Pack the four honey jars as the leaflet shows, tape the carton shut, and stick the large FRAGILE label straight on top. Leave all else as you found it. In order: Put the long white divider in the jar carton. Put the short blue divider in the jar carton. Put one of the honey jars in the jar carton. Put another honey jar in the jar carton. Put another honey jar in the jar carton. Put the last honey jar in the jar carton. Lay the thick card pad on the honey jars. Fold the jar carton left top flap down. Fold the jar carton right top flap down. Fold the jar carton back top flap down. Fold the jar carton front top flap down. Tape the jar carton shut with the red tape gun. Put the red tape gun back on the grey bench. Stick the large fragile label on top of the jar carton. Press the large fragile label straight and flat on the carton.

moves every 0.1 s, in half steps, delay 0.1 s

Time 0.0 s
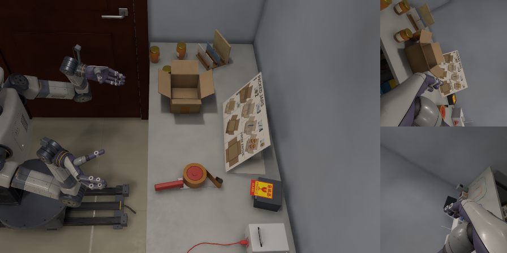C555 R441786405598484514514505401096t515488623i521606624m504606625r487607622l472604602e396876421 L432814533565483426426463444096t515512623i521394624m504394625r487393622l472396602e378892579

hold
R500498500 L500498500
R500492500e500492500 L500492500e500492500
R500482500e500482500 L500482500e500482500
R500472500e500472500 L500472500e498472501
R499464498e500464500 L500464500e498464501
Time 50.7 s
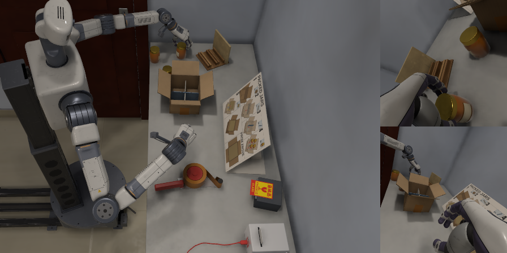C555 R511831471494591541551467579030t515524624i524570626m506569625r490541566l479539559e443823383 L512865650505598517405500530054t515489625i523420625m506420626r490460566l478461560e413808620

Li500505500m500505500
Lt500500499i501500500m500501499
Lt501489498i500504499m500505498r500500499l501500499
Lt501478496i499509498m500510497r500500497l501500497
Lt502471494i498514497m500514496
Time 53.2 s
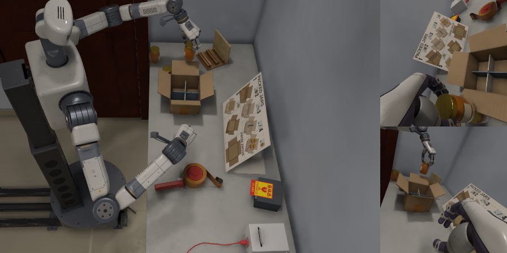C555 R511831472494591541551467579030t515524624i524570626m506569625r490541566l479539559e443824383 L522820599512598513430499572046t516486624i524426625m507425625r490457556l478458551e423794619

L521520395499526498500
L519524398500526500500
L515534421500520500500e528510470
L509548450500512500500
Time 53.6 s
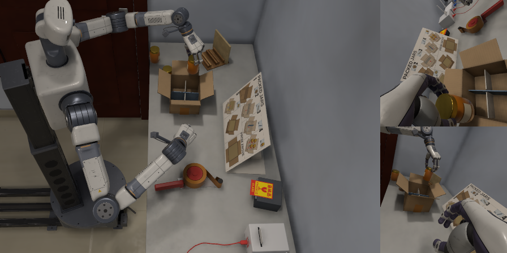C555 R511831471494591541551467579030t515524624i524570626m506569625r490541566l479539559e443824383 L526824579514599510444500583046t516486624i524426625m507425625r490457556l478458551e430797612

L503548480
L499528496
L498506501
hold
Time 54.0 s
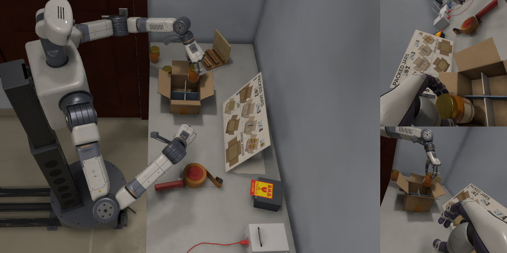C555 R511831472494591541551467579030t515524624i524570626m506569625r490541566l479539559e443824383 L527832575514599509447500585046t516486624i524426625m507425625r490457556l478458551e432800609

hold
L499514496
L502534496500500503500
L504548502
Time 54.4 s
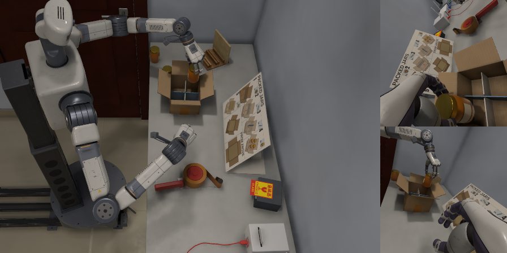C555 R511831471494591541551467579030t515524624i524570626m506569625r490541566l479539559e443824383 L527833574514599509447500585046t516486624i524426625m507425625r490457556l478458551e432801609

L507548510
L507548510
L503552505
L499554498
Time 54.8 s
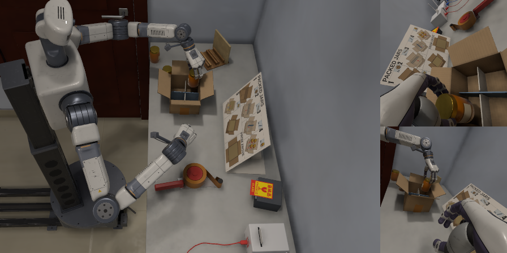C555 R511831471494591541551467579030t515524624i524570626m506569625r490541566l479539559e443824383 L528844576513599509447499585046t516486624i524426625m507425625r490457556l478458551e432805607

L494556492
L492558486
L492556481
L494548485
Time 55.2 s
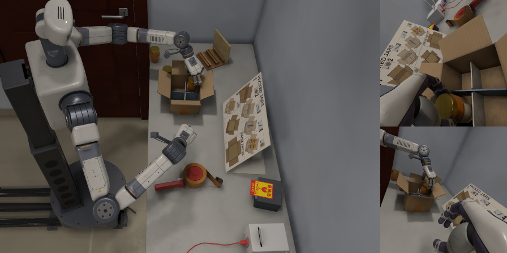C555 R511831471494591541551467579030t515524624i524570626m506569625r490541566l479539559e443824383 L527855574513599509447499585046t516486624i524426625m507425625r490457556l478458551e431810606

L496536491
L498526497
L496520498
L499510498
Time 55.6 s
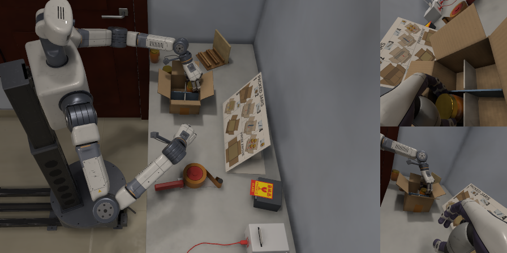C555 R511831471494591541551467579030t515524624i524570626m506569625r490541566l479539559e443824383 L526863572513599509447499584046t516486624i524426625m507425625r490457556l478458551e430814604

hold
hold
hold
L500502500t501485498i499507499m500508498
Lt500499500i500501500m500501500
